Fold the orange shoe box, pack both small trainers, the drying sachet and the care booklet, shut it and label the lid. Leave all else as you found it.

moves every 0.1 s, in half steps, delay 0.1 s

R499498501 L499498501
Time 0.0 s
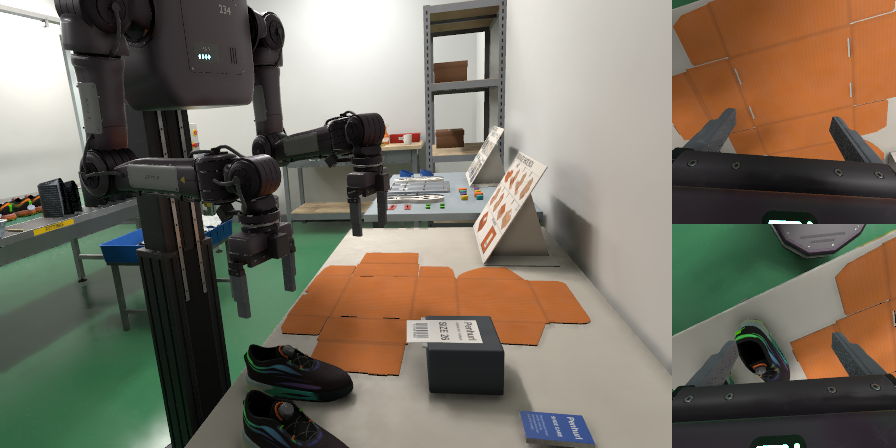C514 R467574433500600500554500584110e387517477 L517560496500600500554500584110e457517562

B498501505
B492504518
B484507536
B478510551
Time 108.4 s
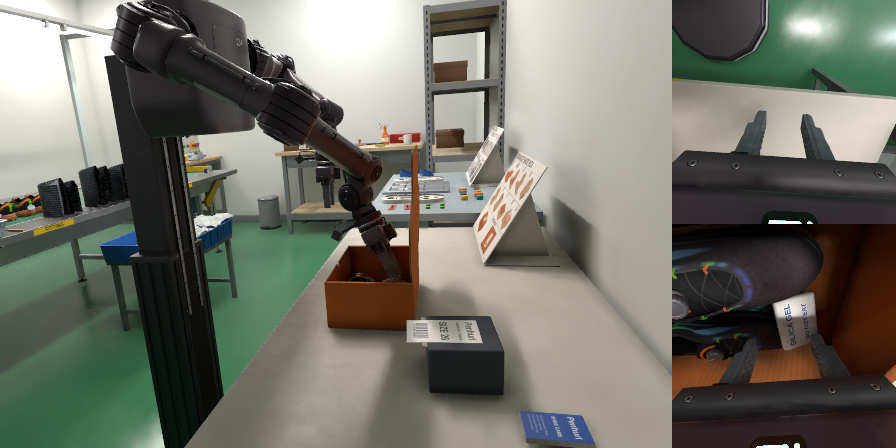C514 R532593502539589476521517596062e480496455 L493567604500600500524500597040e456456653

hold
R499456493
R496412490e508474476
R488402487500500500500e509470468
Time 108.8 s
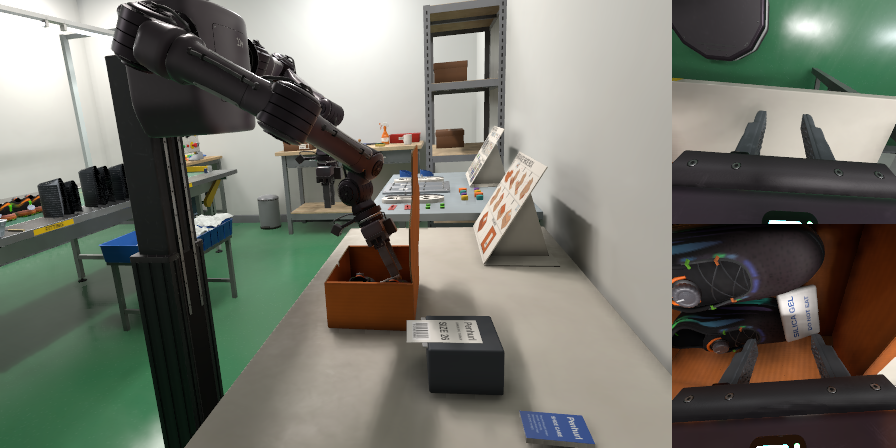C514 R532584501539589476521517596062e481493452 L493567604500600500524500597040e456456653

R473420473503500503500e500476462
R451448452504502507500e486486443
R432474435505502509500e471492426 L499498499
R423488424507502510500e466482415
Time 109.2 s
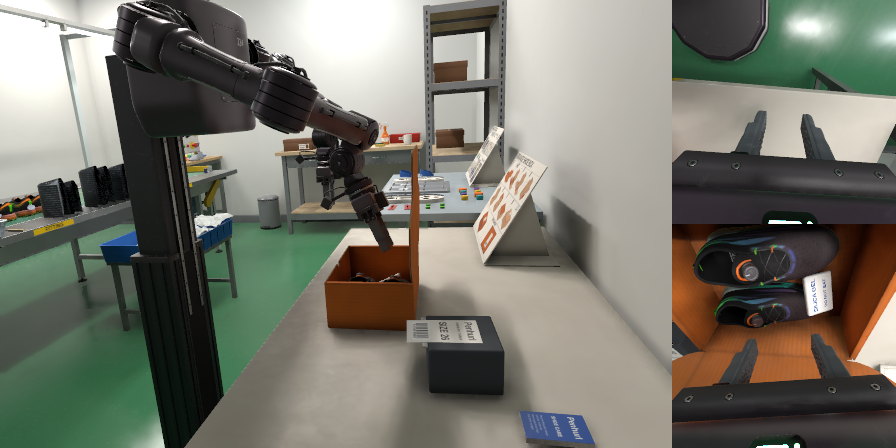C514 R523572493535591478521515597062e478490439 L493567604500600500524500597040e455456653

R419492420508502512500e462468413 L500498497
R416494420508502512500e447472413
R416496422508502512500e433480415
R416496422506502513500e425480417
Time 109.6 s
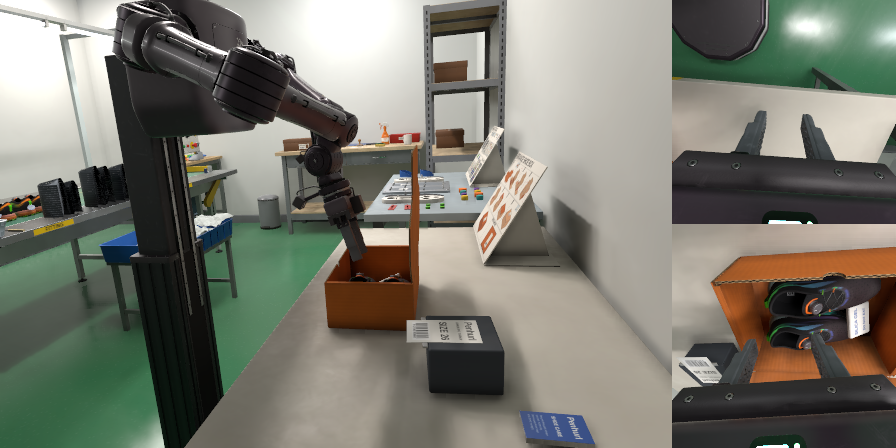C514 R508571478528594483521512597062e470485424 L494567604500600500524500597040e456456653

R416494422508502512500e413474419 L499498499
R416496422508502512500
R419496423508502512500
R417496424508502512500
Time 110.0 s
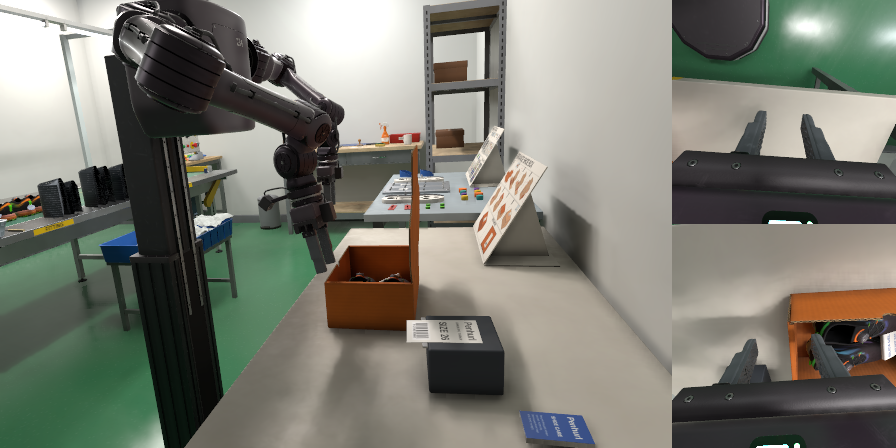C514 R488570459518598488522507597062e445478403 L494567604500600500524500597040e456456653

R417494424508502512500 L500500500
R419494425508500512500
R420494424508500512500
R420496424508502512500 L499498499
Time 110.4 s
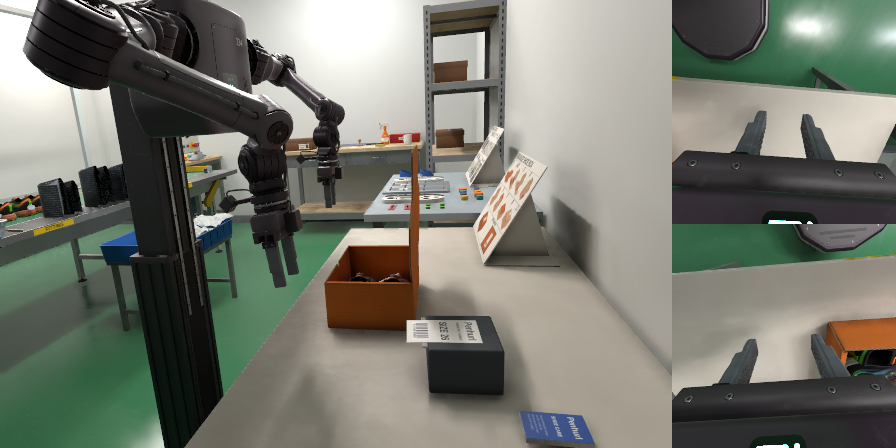C514 R472569444511599494522504597062e425471396 L494567604500600500524500597040e456456653

R419496425508502512500 L500498500
R419494425507502510500
R425494430507502510500 L500500500
R452496457
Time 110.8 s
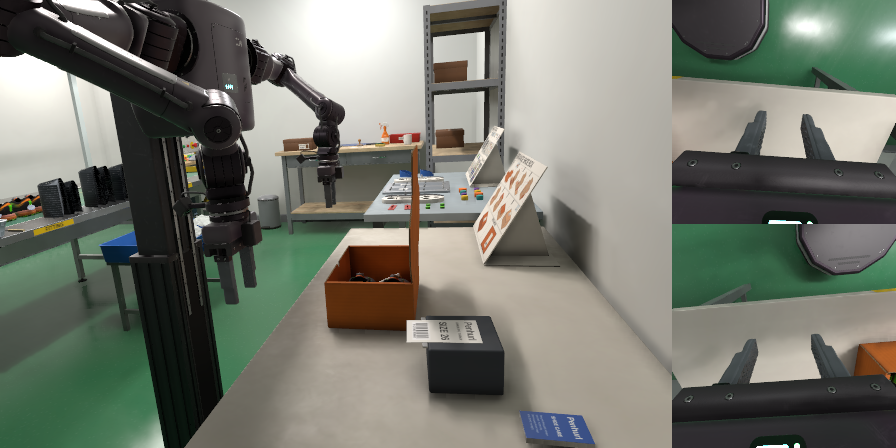C514 R453568426501600500524500597062e397457397 L494567604500600500524500597040e456456653

R484498485
hold
R501500501499500501500
hold
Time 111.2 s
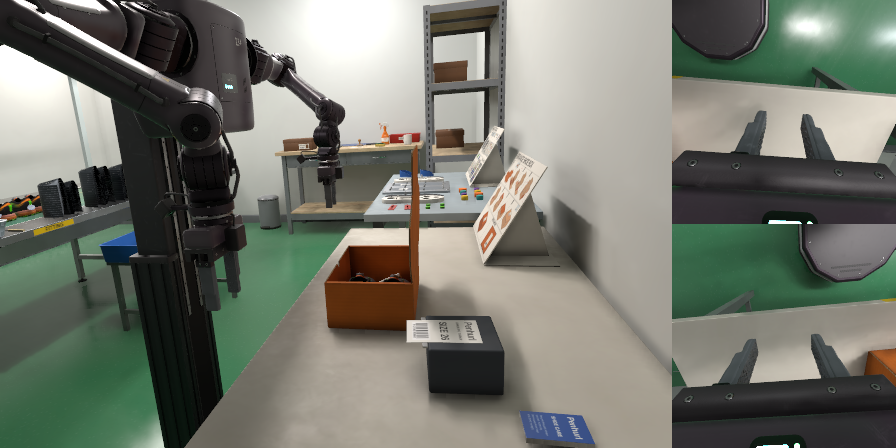C514 R451568424500600500524500597062e395456397 L494567604500600500524500597040e457456653

hold
hold
hold
R497500500
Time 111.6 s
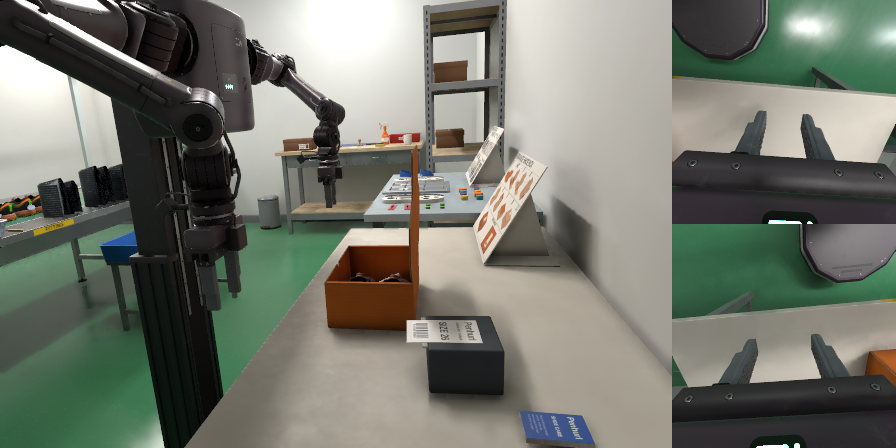C514 R451568424500600500524500597062e395456397 L494567604500600500524500597040e456456653

R497502500 L497500503
hold
R499500501
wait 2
B503499500
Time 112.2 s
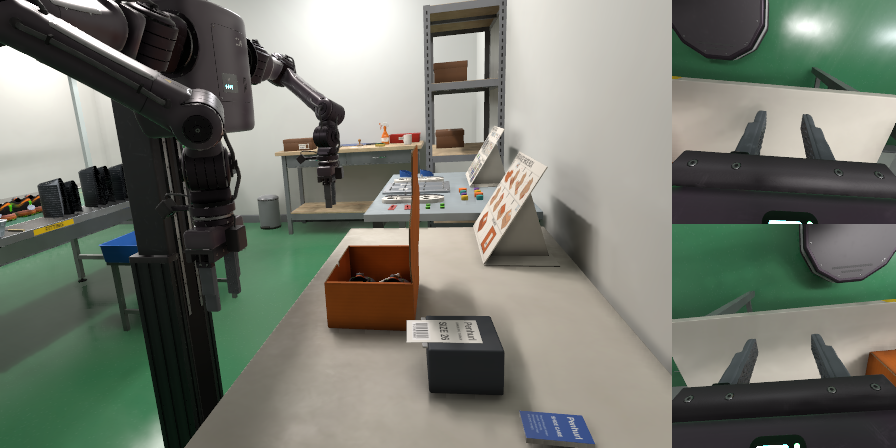C514 R451568424500600500524500597062e395456397 L494567604500600500524500597040e456456653

B511497500
B522494500
B534490500
B542487501
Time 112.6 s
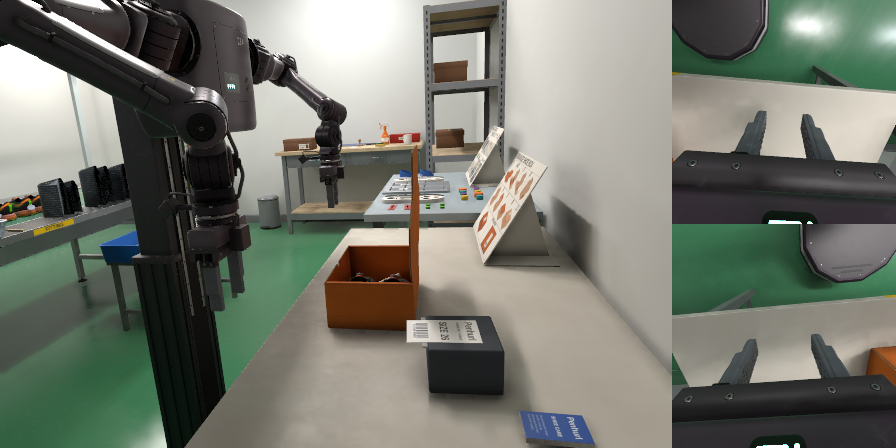C514 R454567422501600500524500597062e400456395 L497567602500600500524500597040e461456650

B547486501
B549486500
B548486500
B542487500
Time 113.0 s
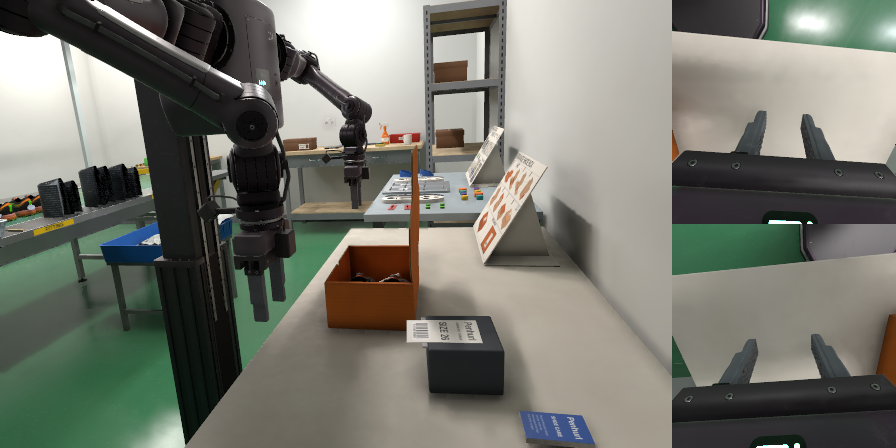C514 R477568409500600500523500597062e423456382 L519567589500600500524500597040e483456637

B534490500
B525493500
B514496501
hold
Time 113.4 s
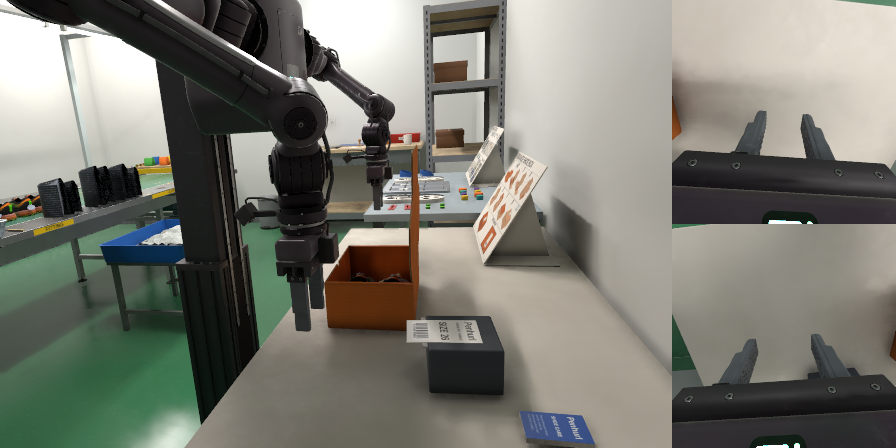C514 R489568402500600500523500597062e433456376 L532567582500600500523500597040e493456631

L496500504
hold
hold
hold
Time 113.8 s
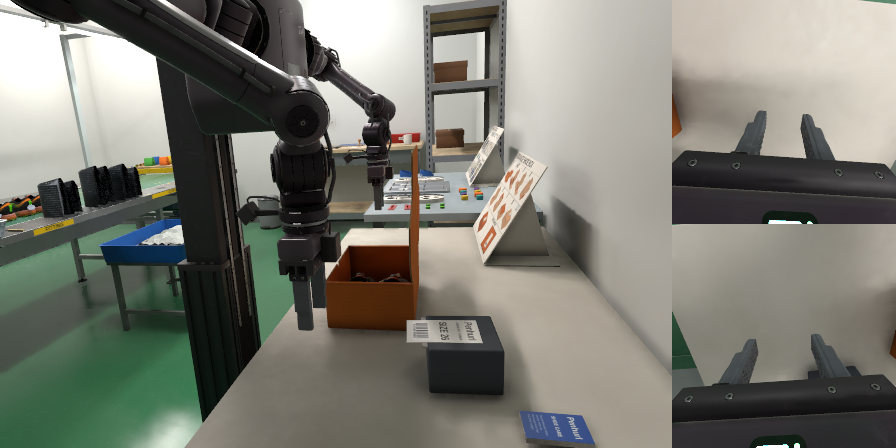C514 R488568402500600500523500597062e433456376 L530567583500600500523500597040e493456631

hold
hold
hold
hold
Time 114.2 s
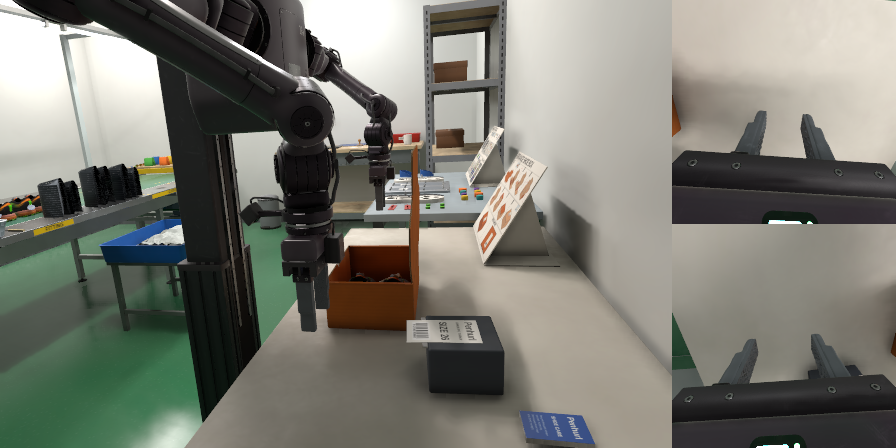C514 R489568402500600500523500597062e433456376 L532567582500600500523500597040e493456631

hold
R522492515496476493500
R547486531492452485500
R555482534491446484500
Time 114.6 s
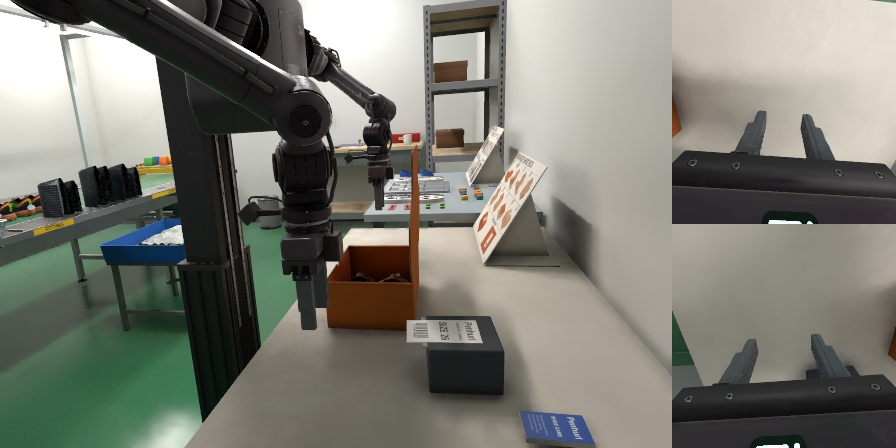C514 R492567404504600498511501599062e435457375 L531567582500600500523500597040e493456631

R555482534489448485500
R560484527491454487500
R567486517494462487500
R578490505496472490500
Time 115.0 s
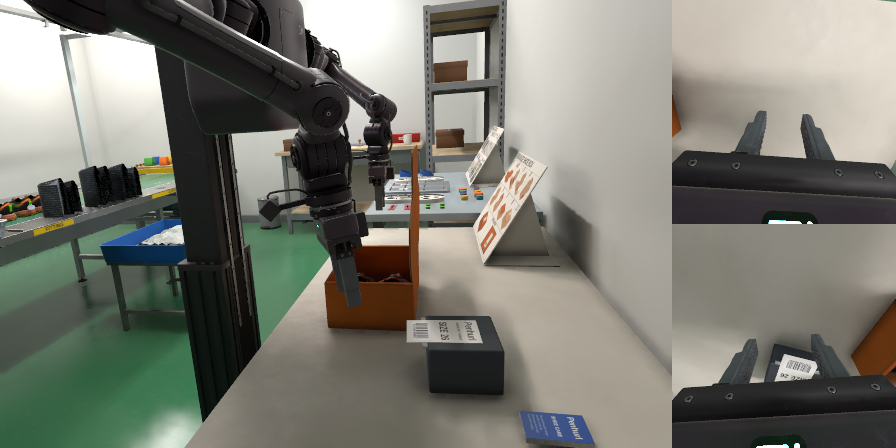C514 R506563411516599495474509596062e442461374 L531567583500600500523500597040e493456631

R587494494497482494500
R594498485
R596502475500502500529
R594508466501512499500e572518505
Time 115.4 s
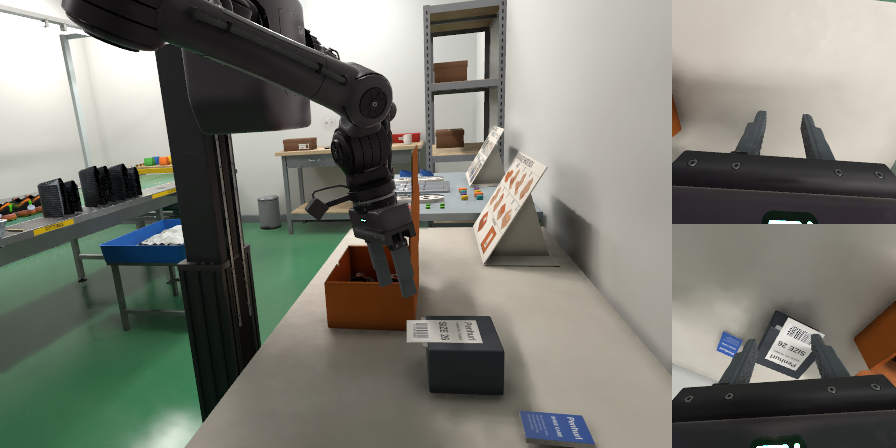C514 R526563409520598496464511593062e457467373 L531567582500600500523500597040e493456631

R588514457503520500500
R582520447504528502500
R575526440507534502500
R572532434507538502500
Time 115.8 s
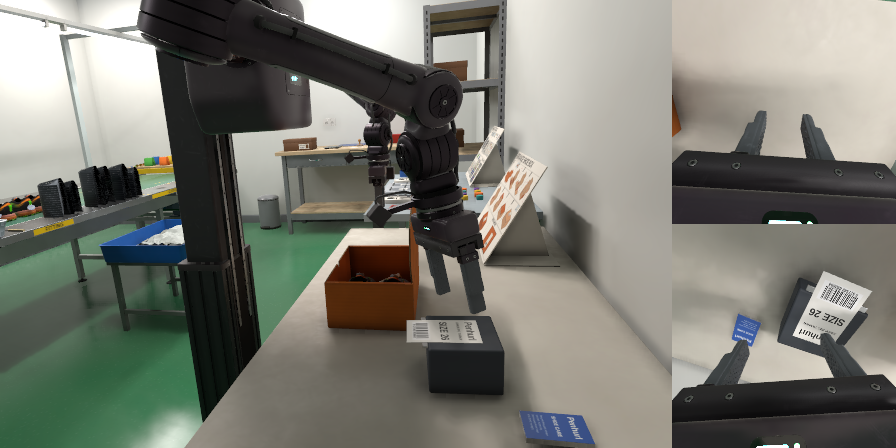C514 R545567399518598495480508598091e471471376 L531567583500600500523500597040e493456631

R571534433507542502500
R567538434507544502500
R560544438507540502500
R540564458506526500500
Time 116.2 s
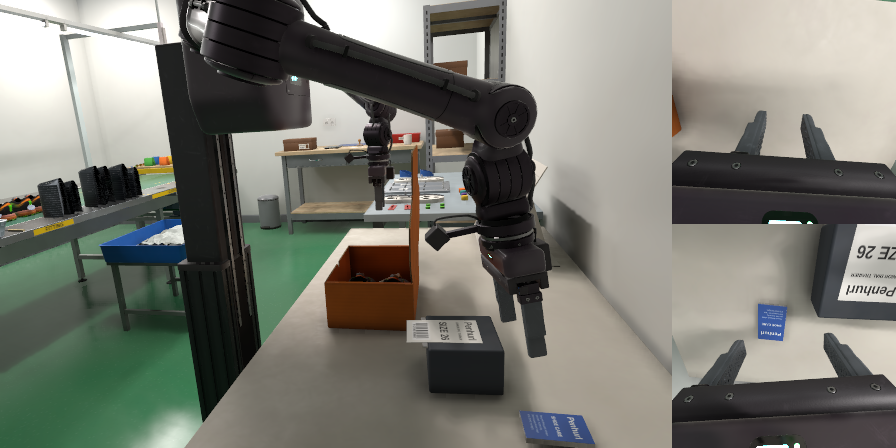C514 R561575384514599497512502599091e485478382 L531567582500600500523500597040e493456631

R518578481501512499500e545534535
R502554493
R497516497499502499500
hold
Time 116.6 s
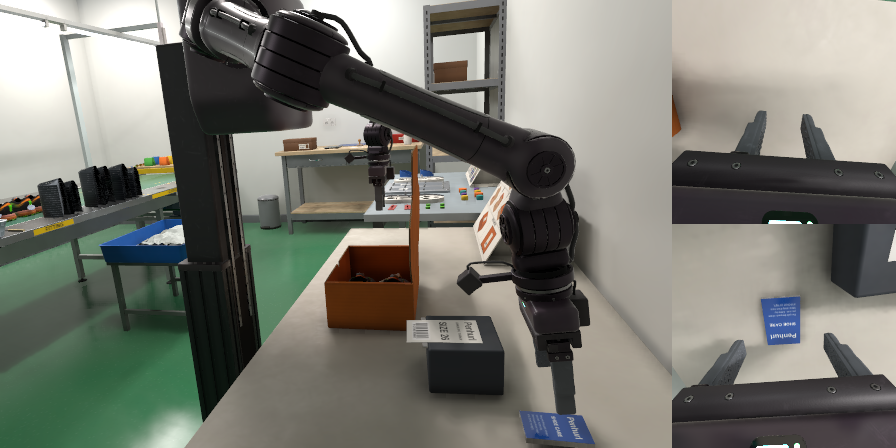C514 R566588380514599497521500598091e491482387 L531567582500600500523500597040e493456631

hold
hold
hold
L501500499
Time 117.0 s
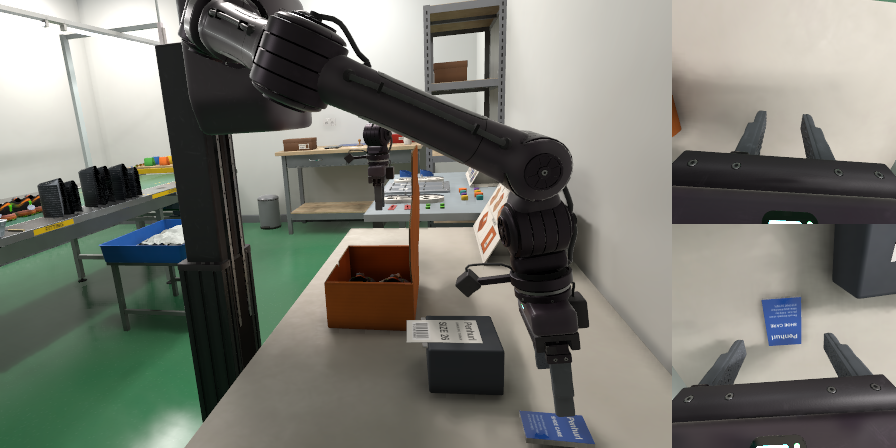C514 R565588380514599497521500598091e491482387 L531567583500600500523500597040e493456631

hold
L500498500
hold
hold
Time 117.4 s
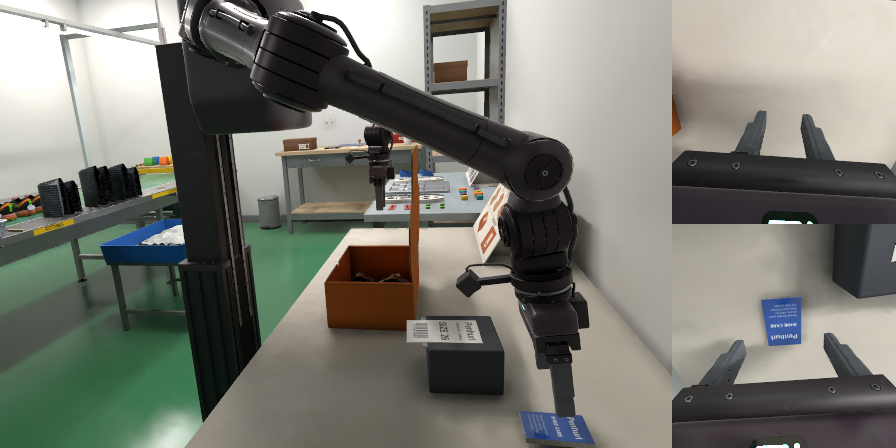C514 R566588380514599497521500598091e491482387 L532567582500600500523500597040e493456631

hold
R500530497
R502560496500502500500
R502562496
R502546496500502500500
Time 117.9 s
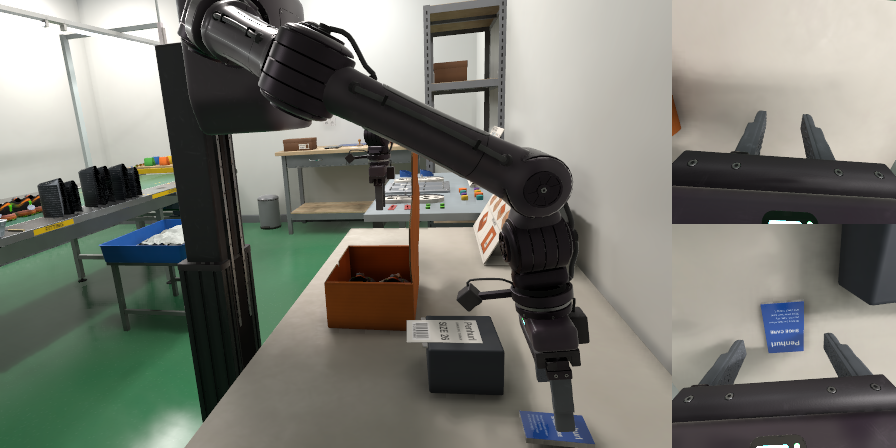C514 R566595380514599497522500598091e493486390 L532567582500600500523500597040e493456631

R499530499
R497518500
R497506500
hold
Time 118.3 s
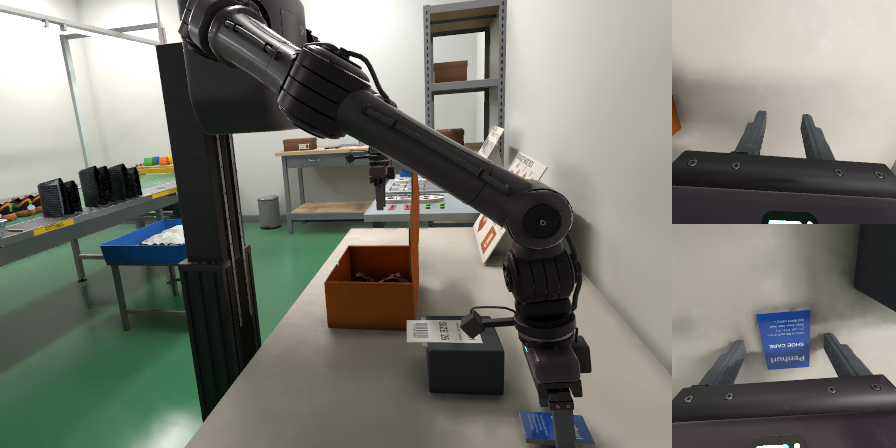C514 R566603379513599497522500597091e497491395 L532567582500600500523500597040e493456631

hold
R497498500499500499460
R497498500499500499460
R497498500500500500460
